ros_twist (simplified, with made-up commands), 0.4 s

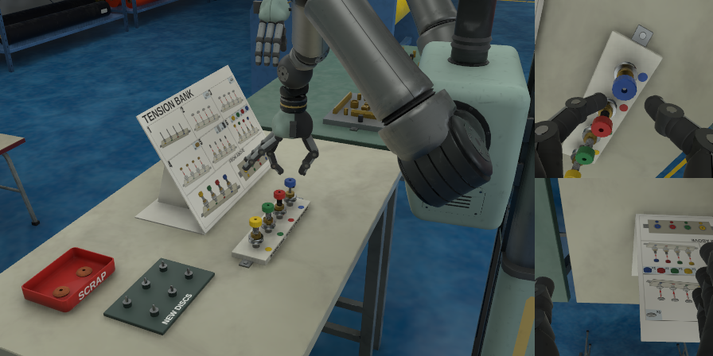R 528 -400 304, 0 0 -100, 0 100 0, 126, tips 0 -75 145, 23 74 147, 0 74 147, -23 74 147. L 404 -114 113, 3 1 -100, -96 -28 -3, 34, tips 0 28 145, 23 -101 130, 0 -23 146, -23 -102 129. Base. Camera 89 1028 701, 27 -84 -46, -95 -30 -1

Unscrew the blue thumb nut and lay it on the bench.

right_twist: {linear: {x: 0.000, y: 0.000, z: 0.000}, angular: {x: 0.00, y: 0.00, z: 0.00}}
right_gripper: {position: 0.126}
right_thumb: {thumb_x: 0.000, thumb_y: 0.000, thumb_z: 0.000}
right_index: {index_x: 0.000, index_y: 0.000, index_z: 0.000}
right_middle: {middle_x: 0.000, middle_y: 0.000, middle_z: 0.000}
right_ring: {ring_x: 0.000, ring_y: 0.000, ring_z: 0.000}
left_twist: {linear: {x: 0.000, y: -0.001, z: -0.063}, angular: {x: 0.00, y: 0.00, z: 0.01}}
left_gripper: {position: 0.025}
left_thumb: {thumb_x: 0.000, thumb_y: -0.012, thumb_z: 0.002}
left_index: {index_x: 0.000, index_y: -0.003, index_z: 0.000}
left_middle: {middle_x: 0.000, middle_y: 0.007, middle_z: 0.002}
left_ring: {ring_x: 0.000, ring_y: -0.004, ring_z: -0.001}
cmd_vel: {linear: {x: 0.000, y: 0.000}, angular: {z: 0.000}}
